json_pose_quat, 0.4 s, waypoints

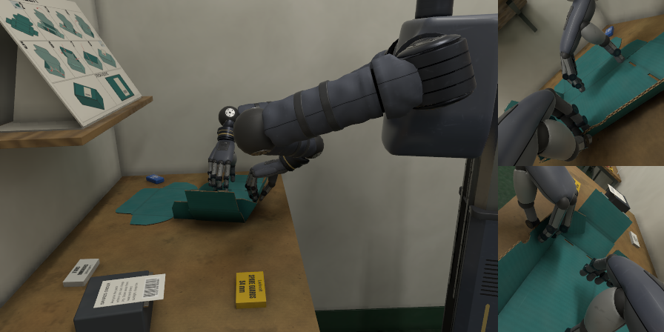R 581 -141 57, 0 2 -100, -7 100 2, 88, tips 15 -5 125, 21 99 125, 4 98 125, -12 100 122, -28 98 106. L 466 -78 50, 26 3 -97, -96 -8 -26, 0, tips 16 -39 124, 22 -52 125, 4 -52 125, -13 -51 123, -28 -50 109. Base. Camera 174 928 487, 29 -91 -31, -96 -29 -4
{"right": {"position": [0.581, -0.141, 0.057], "rotation": [0.002, 0.037, -0.999, -0.012], "gripper": 0.088, "thumb": [0.015, -0.005, 0.125], "index": [0.021, 0.099, 0.125], "middle": [0.004, 0.098, 0.125], "ring": [-0.012, 0.100, 0.122], "little": [-0.028, 0.098, 0.106]}, "left": {"position": [0.466, -0.078, 0.050], "rotation": [0.098, -0.729, 0.672, -0.087], "gripper": 0.000, "thumb": [0.016, -0.039, 0.124], "index": [0.022, -0.052, 0.125], "middle": [0.004, -0.052, 0.125], "ring": [-0.013, -0.051, 0.123], "little": [-0.028, -0.050, 0.109]}, "base": [0.000, 0.000, 0.000]}

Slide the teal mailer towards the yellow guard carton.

{"right": {"thumb": [0.015, -0.005, 0.124], "index": [0.021, 0.098, 0.125], "little": [-0.028, 0.100, 0.105]}, "left": {"position": [0.449, -0.039, 0.050], "rotation": [0.099, -0.734, 0.666, -0.087], "thumb": [0.018, -0.067, 0.111], "index": [0.020, -0.038, 0.118], "middle": [0.005, -0.046, 0.121], "ring": [-0.011, -0.045, 0.120]}}
